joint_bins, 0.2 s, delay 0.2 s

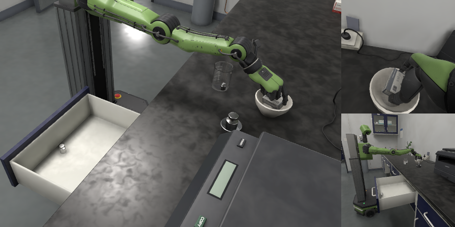R joints 77 3 21 -48 27, 847 -181 277, 29 25 -93, 90 -40 17, 41, tips 15 10 124, 15 88 126, 7 44 63, -10 43 56. Torso joints 532. Camera 867 -1163 981, -29 69 -67, 90 44 7

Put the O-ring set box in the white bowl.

127 128 127 129 128 70 128 128 128 128 128 128 128 128 128 128 128 128 128
